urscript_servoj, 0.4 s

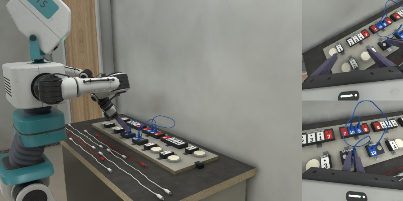R joints 89 -5 -109 86 58 -88 120, 513 28 62, 54 -23 -81, -39 -92 0, 11. L joints 108 66 -116 114 75 -47 32, 541 258 144, 53 -23 -82, -39 -92 0, 128. Torso joints 357. Base. Camera -234 -1322 554, 55 81 -21, 82 -56 -3
servoj([1.5498, -0.0801, -1.9006, 1.4988, 1.0043, -1.5284, 2.0916]) # right
rq_move(234) # right
servoj([1.8817, 1.1476, -2.0280, 1.9928, 1.3040, -0.8165, 0.5600]) # left
rq_move(0) # left
set_torso([0.357])
set_base([0.000, 0.000, 0.0000])

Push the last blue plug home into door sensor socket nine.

servoj([1.5132, -0.0874, -1.9160, 1.4733, 0.9898, -1.5024, 2.0905]) # right
rq_move(255) # right
servoj([1.8793, 1.1424, -2.0280, 1.9825, 1.3119, -0.8141, 0.5527]) # left
set_torso([0.356])
set_base([0.000, 0.000, 0.0004])
